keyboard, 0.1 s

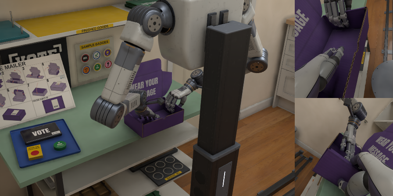R 139 916 1580, -33 91 -24, -75 -41 -53, 4, tips 16 39 121, 21 58 124, 5 58 123, -12 59 121, -28 66 109. L 10 935 1432, 9 97 -20, -20 -18 -96, 30, tips 55 -104 74, 26 -143 96, 5 -153 102, -18 -145 98, -40 -123 85. Base. Camera 1766, 0 47 88, 100 0 0

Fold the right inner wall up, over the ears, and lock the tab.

R> s1 i2 l3 x4 L> x15
